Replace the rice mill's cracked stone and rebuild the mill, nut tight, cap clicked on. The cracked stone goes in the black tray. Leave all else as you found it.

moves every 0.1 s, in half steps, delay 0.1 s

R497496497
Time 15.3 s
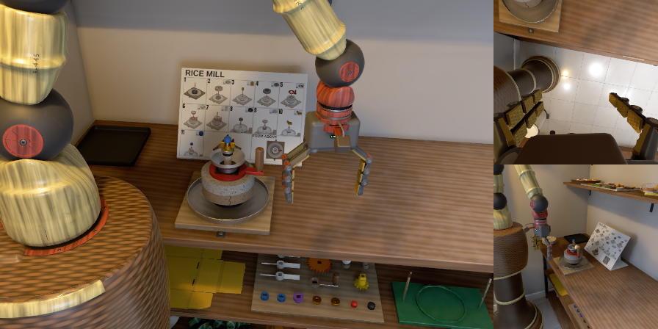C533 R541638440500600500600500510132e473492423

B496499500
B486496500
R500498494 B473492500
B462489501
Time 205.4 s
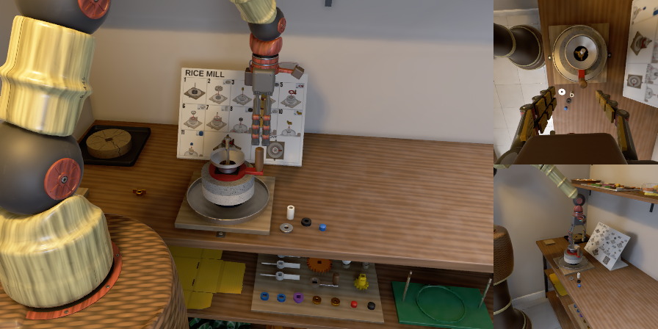C533 R518644514499600500512500599077e475512444

R563566472501500499460
R548582479501500499460
R536592485
R524598487
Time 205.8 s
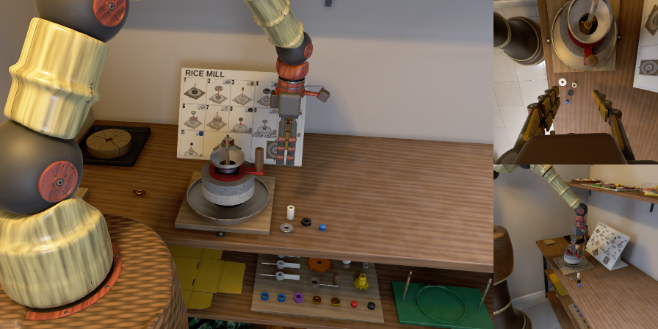C533 R531659510499600500512500599071e484523446

R514598491
R507594493
R501586496
R498566496
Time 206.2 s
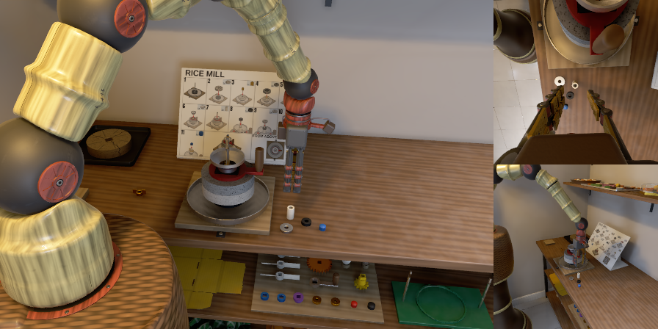C533 R534680508499600500512500599041e490537451

R497542497
R497518497
hold
hold
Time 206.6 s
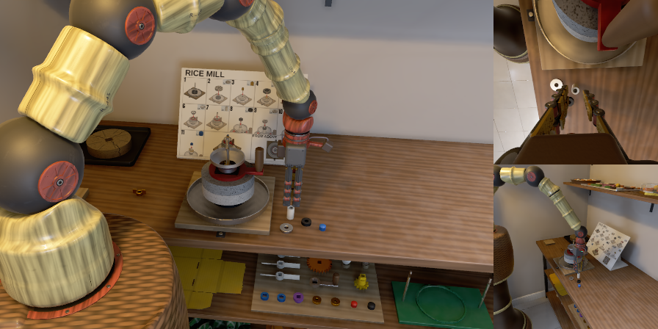C533 R535688508500600500512500599031e491541452

hold
hold
hold
hold
hold
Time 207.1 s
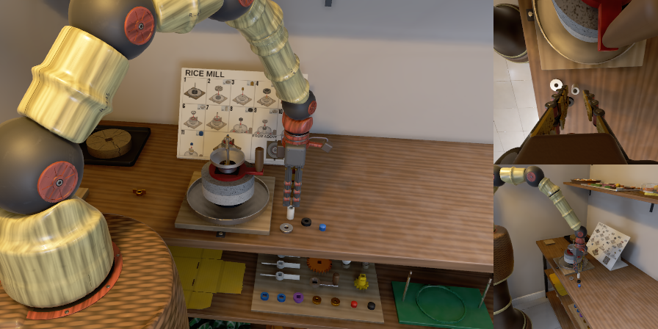C533 R534688508500600500512500599031e491541452

hold
R500510497
R500522497
R500530494
R498526496
R498522496
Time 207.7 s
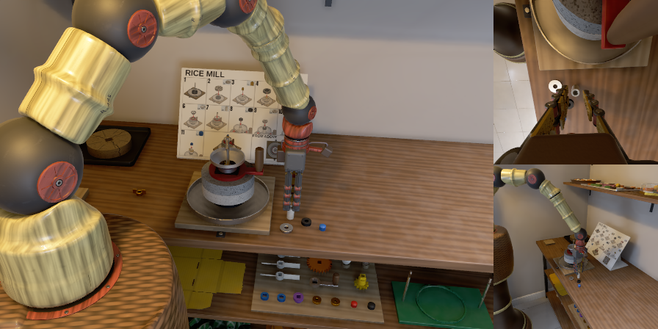C533 R535694508500600500512500599031e492545454

R497516497
R499508499
hold
hold
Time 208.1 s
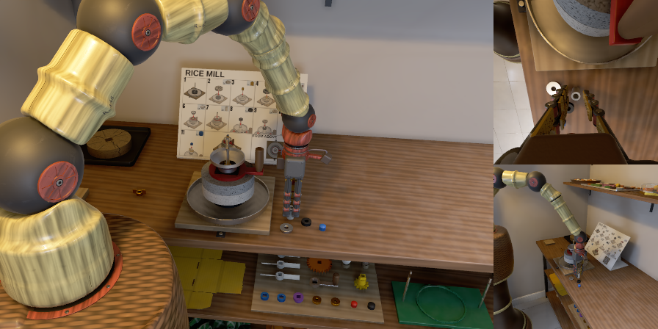C533 R535697508500600500512500599031e493548454

R497496497500500500468
hold
hold
hold
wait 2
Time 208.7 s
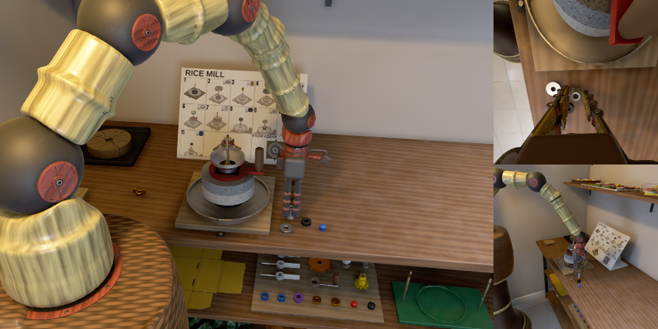C533 R535697508500600500512500599020e492548454

hold
hold
hold
hold
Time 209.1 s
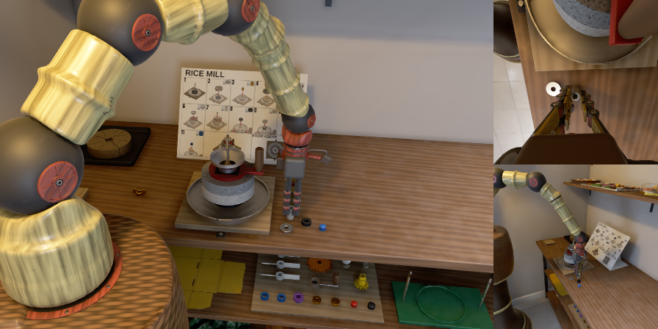C533 R535697508500600500512500599017e492548454

R500472497
R499446499
R499416499
R494402497
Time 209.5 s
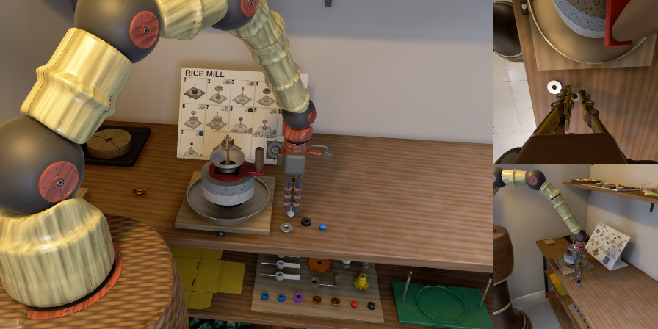C533 R535692508500600501512499599017e492543453

R493390502
R489388503
R485390505
R479390508
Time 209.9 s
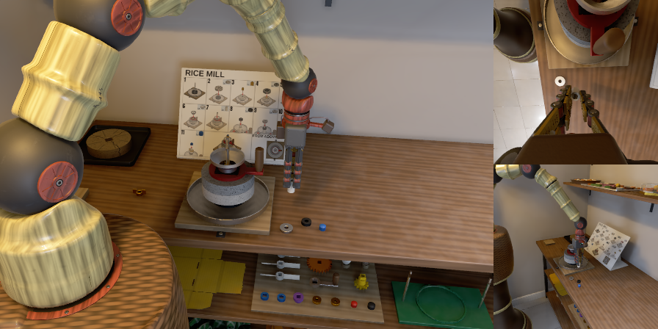C533 R533669508500600501512499599017e485525447

R469394509
R459396511
R445406517
R434416523
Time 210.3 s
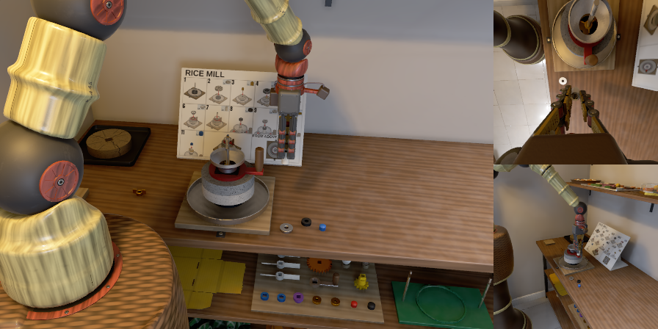C533 R528650510500600501512499599017e479515443

R417438529
R406458532
R399480533
R399492533
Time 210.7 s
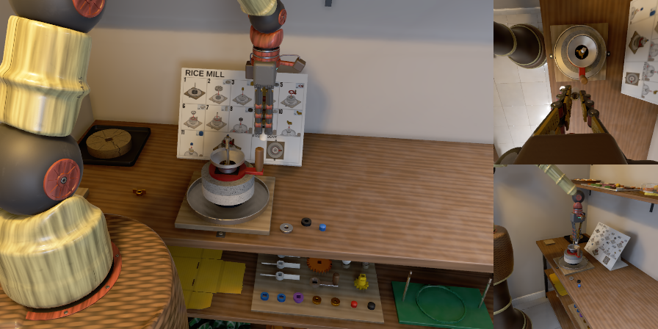C533 R509636517501600500512500599017e466506442

R402502530
R413506527
R438514518
R465520508
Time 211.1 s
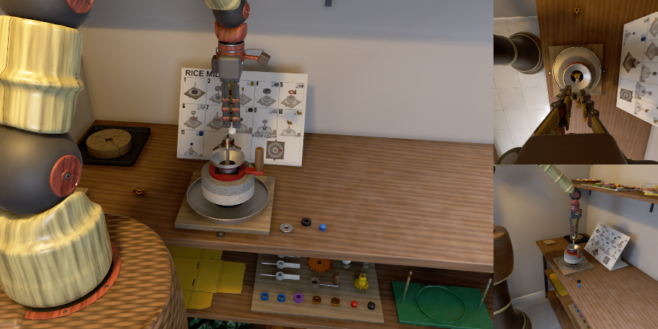C533 R490638524500600500512500599017e458506445

R487512502
R496502499
hold
hold
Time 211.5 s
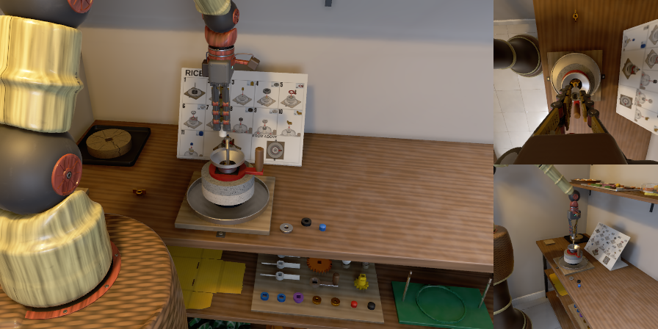C533 R487640525500600500512500599017e458507446

hold
hold
hold
hold
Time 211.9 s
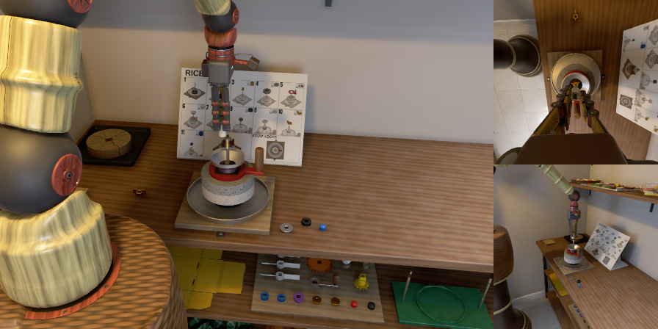C533 R487640525500600500512500599017e458507446

R500496497
hold
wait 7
R500496497
R504498496
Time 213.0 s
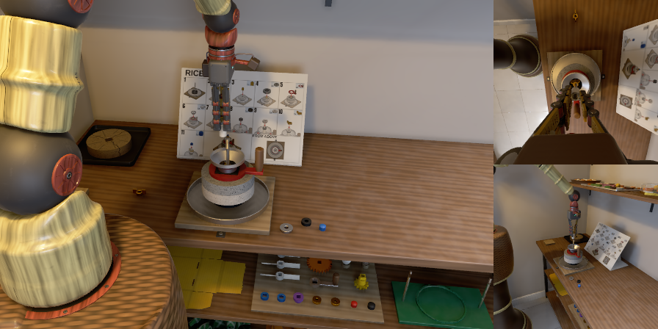C533 R487640525500600500512500599017e458507446

R508500497
R511500497
R508500497
R506502497
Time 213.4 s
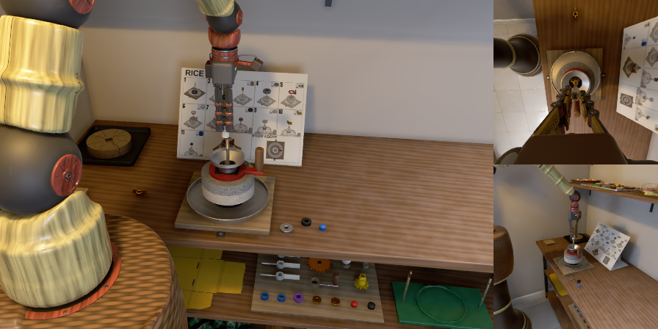C533 R490641524499600500512500599017e459507447

R503506497
R500506497
R500508497
R498508496
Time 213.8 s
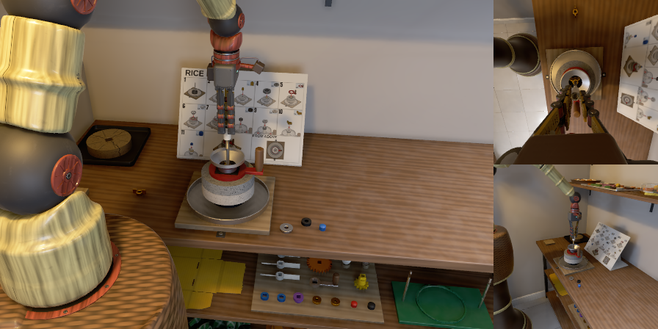C533 R490643524500600500512500599017e460509448

R498506496
hold
R497498497
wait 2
R497520497
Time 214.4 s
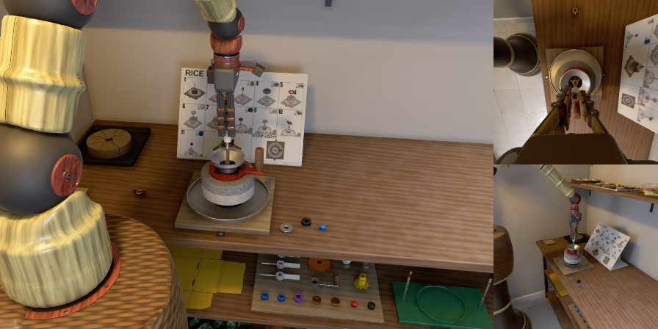C533 R490645524500600500512500599017e460509448

R497544497
R498562496
R499560499
R498548496
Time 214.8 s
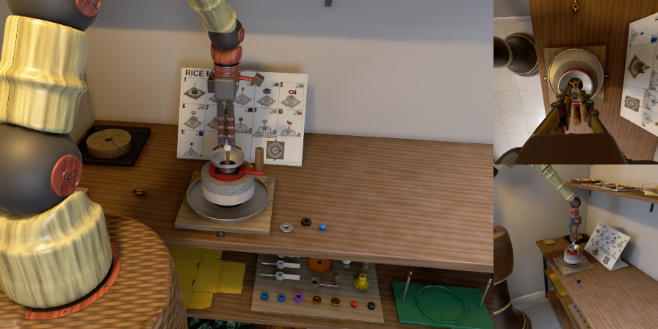C533 R490653524499600500512500599017e461514451

R497532497
R498522496
R497520497501500499515
hold
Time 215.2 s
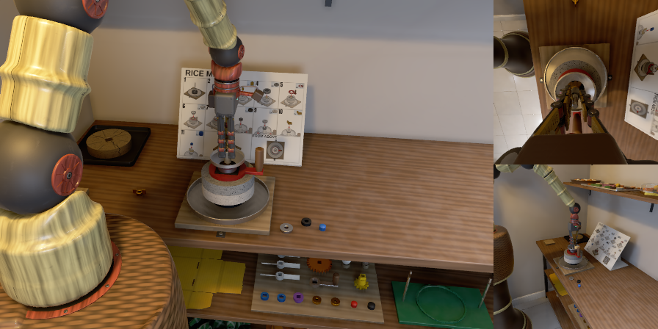C533 R490662524500600500512500599017e462519455

R497502497
hold
hold
hold
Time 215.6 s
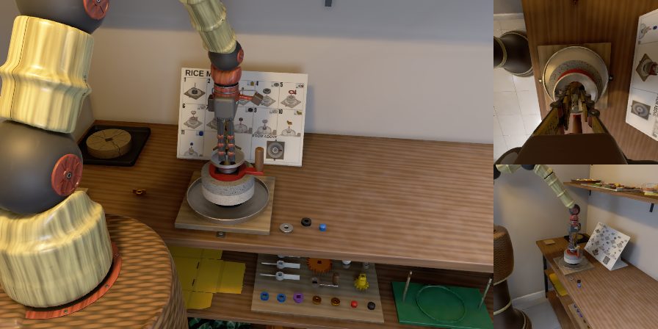C533 R490664524500600500512500599025e462520455

hold
hold
R499492499
R499472499
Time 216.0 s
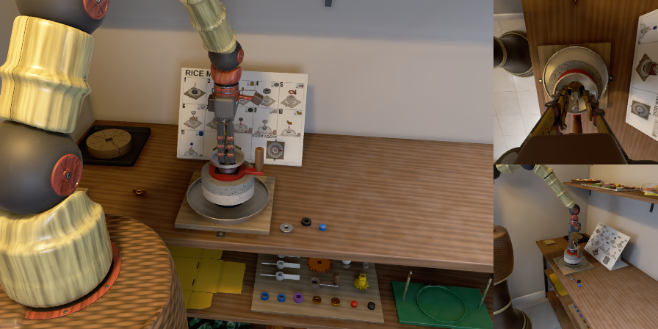C533 R490663524500600500512500599032e462520455

R499446499
R500416497
R504400493499500501512
R532412484
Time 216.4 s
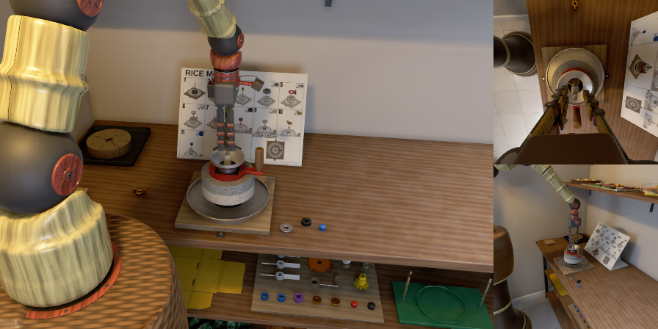C533 R491649524500600501512499599032e460511449

R563440472
R590472461
R601492458
R604504455
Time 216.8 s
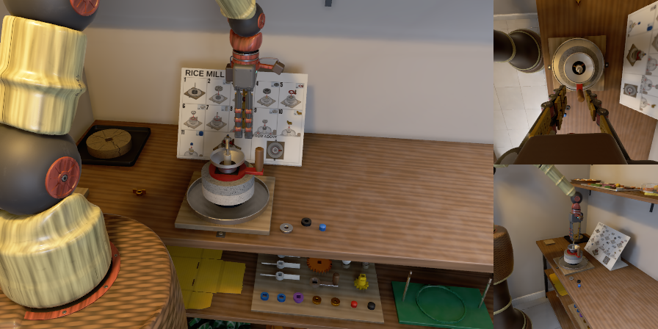C533 R508641517499600500512500599044e468508444

R601510455
R595520456
R591534457
R581556462
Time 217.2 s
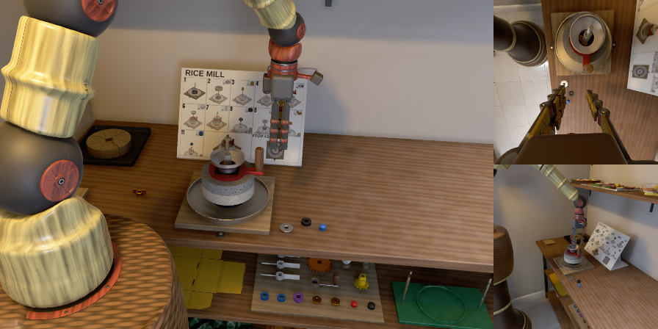C533 R528646509499600500512500599044e479513441

R571572469
R556588473
R542596479
R527602484
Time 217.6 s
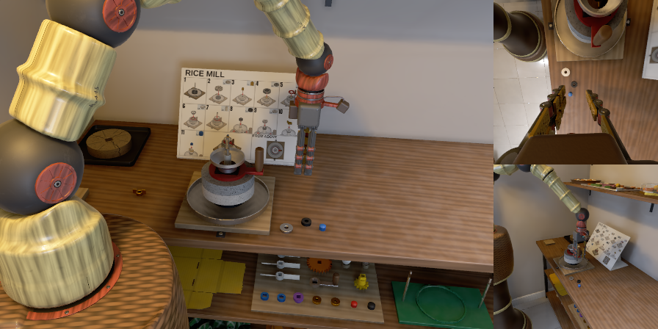C533 R542664503498600500512501599044e490526444

R518604490
R508604491
R503598494
R498574496
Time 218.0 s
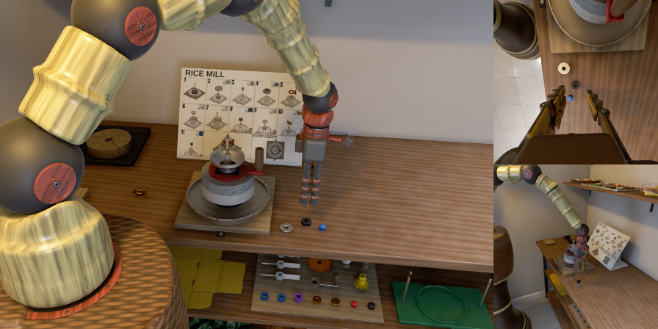C533 R545686502499600499512501599044e497541448

R497548497
R497520500
hold
hold
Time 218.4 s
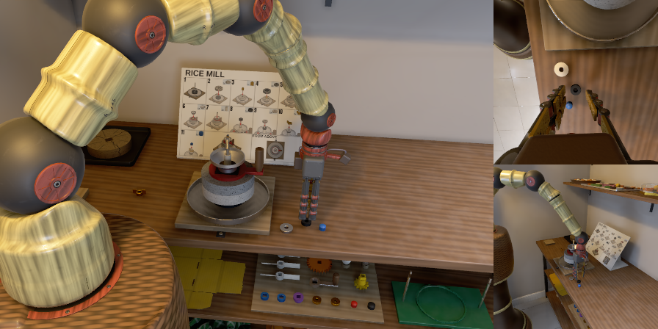C533 R545693502499600500512500599044e498546450

R497496497
hold
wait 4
R500510497
R500522497
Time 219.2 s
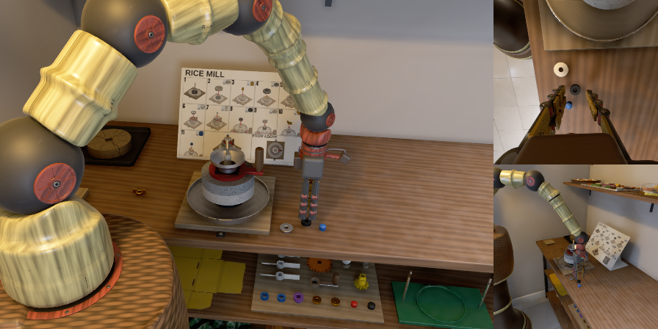C533 R545693502500600500512500599044e498546450

R498530496
R500524497
R500520497
R497518497
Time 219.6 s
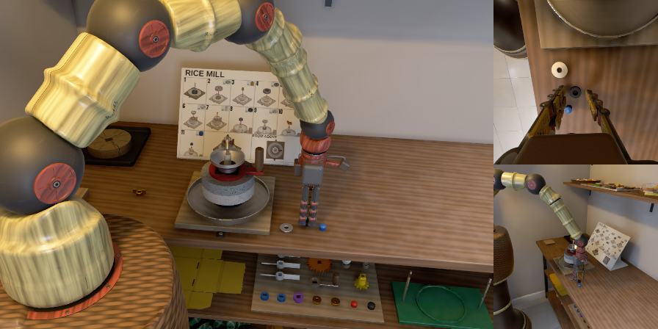C533 R545699502499600500512500599044e499550451

R497510497
hold
hold
R497496497501500499460
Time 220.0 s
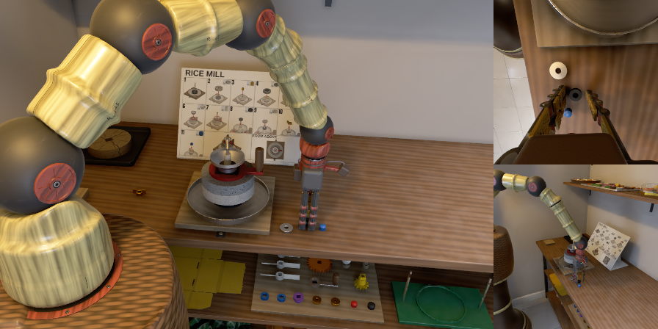C533 R545702502500600500512500599044e499553451

R499496499501500499460
R499496499500500500460
hold
R497496497500500500461
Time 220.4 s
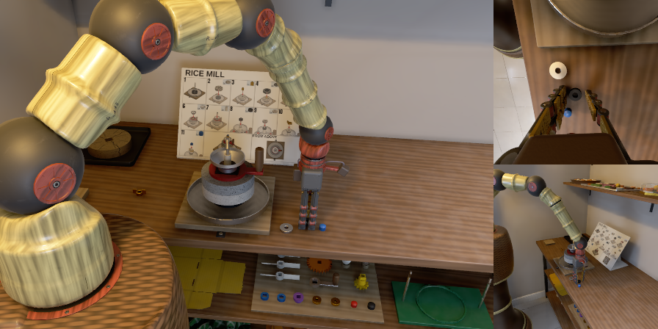C533 R545702502500600500512500599035e499553451

hold
hold
hold
hold
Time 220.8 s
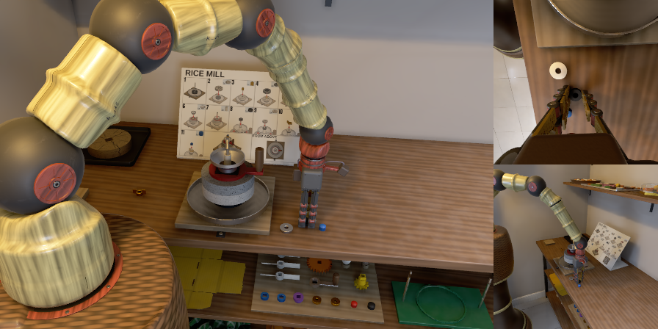C533 R545702502500600500512500599026e499553451

hold
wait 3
R500472497
R500446497
R499416499
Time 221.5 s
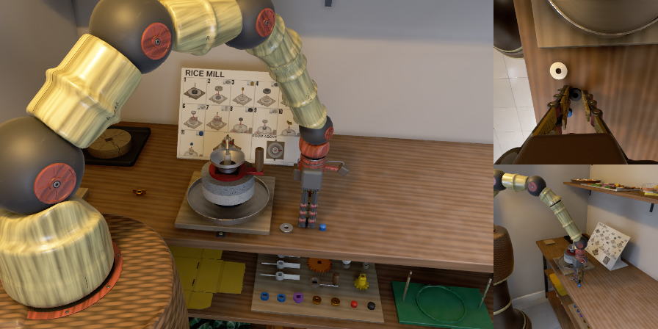C533 R545699502500600500512500599025e498548450

R493402499
R490392502
R486390503
R482390507
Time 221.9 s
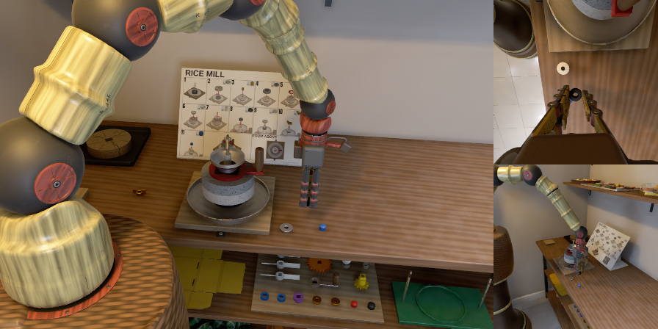C533 R544679502501600501512499599025e493533446

R475392509
R463396512
R454402517
R441410521
